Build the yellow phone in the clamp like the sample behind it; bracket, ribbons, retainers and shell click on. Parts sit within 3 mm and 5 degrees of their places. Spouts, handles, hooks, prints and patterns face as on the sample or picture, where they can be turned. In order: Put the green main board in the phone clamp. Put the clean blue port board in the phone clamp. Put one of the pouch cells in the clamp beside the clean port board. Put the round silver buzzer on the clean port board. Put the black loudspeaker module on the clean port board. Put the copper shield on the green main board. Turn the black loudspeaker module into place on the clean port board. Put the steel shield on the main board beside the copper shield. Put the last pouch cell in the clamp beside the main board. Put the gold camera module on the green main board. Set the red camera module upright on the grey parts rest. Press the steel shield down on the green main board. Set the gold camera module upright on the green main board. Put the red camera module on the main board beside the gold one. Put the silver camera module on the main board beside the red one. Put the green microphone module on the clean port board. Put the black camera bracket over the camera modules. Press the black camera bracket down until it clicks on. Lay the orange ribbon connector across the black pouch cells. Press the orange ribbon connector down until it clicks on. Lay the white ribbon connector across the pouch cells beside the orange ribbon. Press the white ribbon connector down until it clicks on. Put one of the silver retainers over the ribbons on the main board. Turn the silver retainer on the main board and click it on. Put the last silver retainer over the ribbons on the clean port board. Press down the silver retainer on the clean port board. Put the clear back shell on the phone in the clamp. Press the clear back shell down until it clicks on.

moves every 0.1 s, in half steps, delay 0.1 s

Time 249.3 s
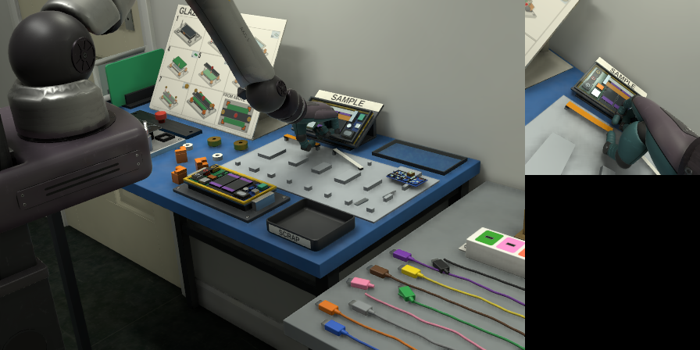C524 R521650614516596521568474569005t518533607i518561608m507543574r490540566l479540559e461528569

R499506496
R499506497
R499506497
hold
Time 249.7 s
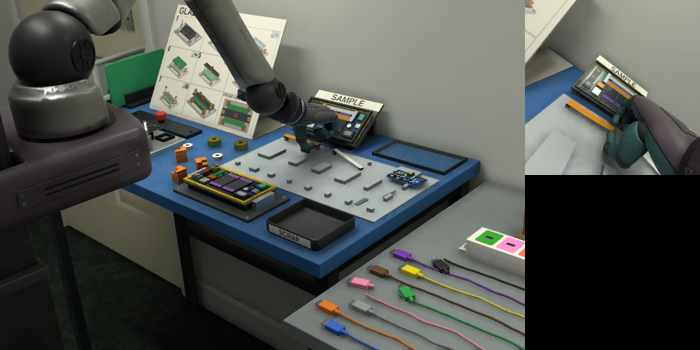C524 R521651613516597521568474568005t518533607i518561608m507543574r490540566l479540559e460529570

R501502498
hold
hold
hold
Rt499505499i500495500
